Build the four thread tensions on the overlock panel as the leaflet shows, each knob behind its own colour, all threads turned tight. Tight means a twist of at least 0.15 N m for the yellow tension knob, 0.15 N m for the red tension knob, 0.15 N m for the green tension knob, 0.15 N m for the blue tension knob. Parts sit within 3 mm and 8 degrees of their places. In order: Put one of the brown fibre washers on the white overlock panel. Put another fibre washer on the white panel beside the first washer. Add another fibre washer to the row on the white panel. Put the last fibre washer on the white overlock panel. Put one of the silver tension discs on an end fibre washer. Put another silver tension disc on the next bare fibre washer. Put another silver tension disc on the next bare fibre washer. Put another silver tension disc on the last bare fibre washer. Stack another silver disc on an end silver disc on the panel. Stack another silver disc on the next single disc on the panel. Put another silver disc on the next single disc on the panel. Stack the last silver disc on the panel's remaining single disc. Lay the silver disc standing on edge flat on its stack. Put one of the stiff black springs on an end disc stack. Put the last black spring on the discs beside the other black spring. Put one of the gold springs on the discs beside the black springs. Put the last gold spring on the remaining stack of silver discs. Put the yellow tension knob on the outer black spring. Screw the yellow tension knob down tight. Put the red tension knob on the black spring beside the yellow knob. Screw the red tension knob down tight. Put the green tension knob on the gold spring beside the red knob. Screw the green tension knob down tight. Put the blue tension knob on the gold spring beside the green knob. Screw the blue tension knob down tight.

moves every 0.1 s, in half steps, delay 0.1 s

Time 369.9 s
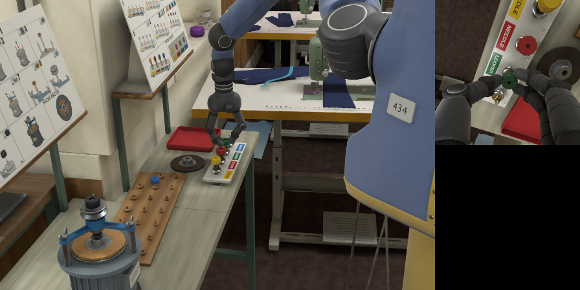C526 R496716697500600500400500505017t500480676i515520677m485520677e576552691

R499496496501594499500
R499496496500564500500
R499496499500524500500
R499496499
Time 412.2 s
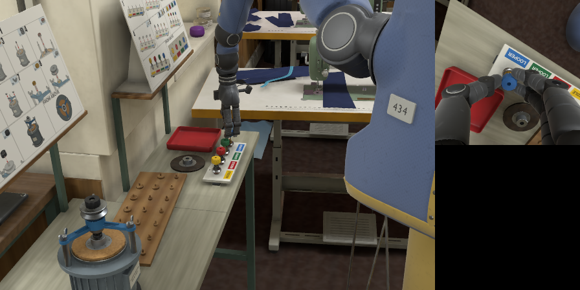C526 R500716714500600500514500401016t500480675i515516677m485521677e531528675

R493496498501602501500
R493496501501602501500
R493496501501600501500e553534529
R493496501501602501500
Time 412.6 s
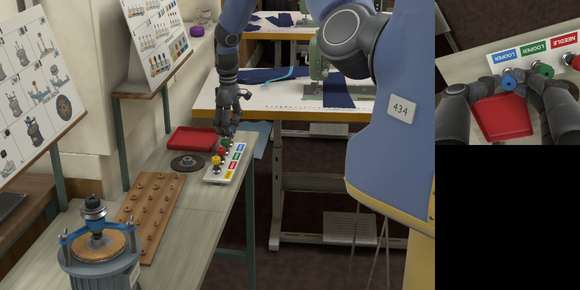C526 R500716714500600500440500420016t500480676i515516677m485521677e544531680

R494496503501602501500
R494496503503602500500
R494496503503602500500
R496496504501600501500
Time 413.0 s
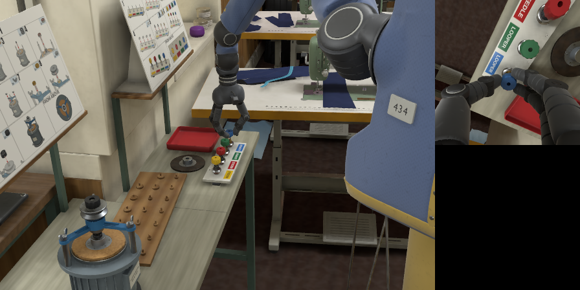C526 R500716713500600500400500496016t500479676i515515677m485520677e560539686

R499496504501600501500
R499496504501602499500
R499496504501602499500
R500496503503596500500
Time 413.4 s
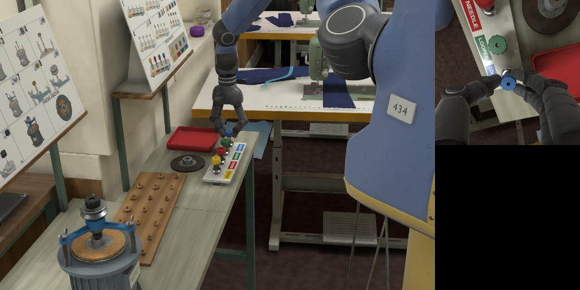C526 R499716713500600499420500560016t500479676i515515677m485520677e568545688

R503496503503562500500t500521491i500485494m500484494
hold
hold
hold
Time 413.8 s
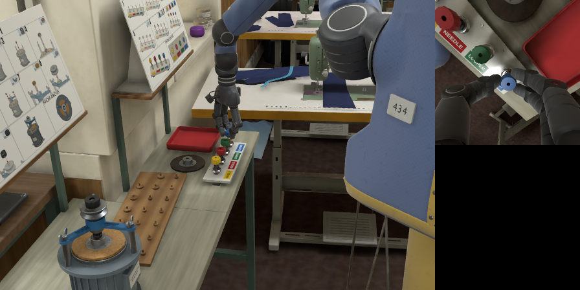C526 R499716713500600500447500585016t500479676i515515677m485520677e575550690

Rt500512496i500492497m500491497
R504496504500496500500t500501500i500499500m500499500
R504496504500484500500t500499500i500501500m500501500
R504498504501466499500t500498500i500502500m500503500
R504498504501436499500t500497500i500503500m500504500e462486495
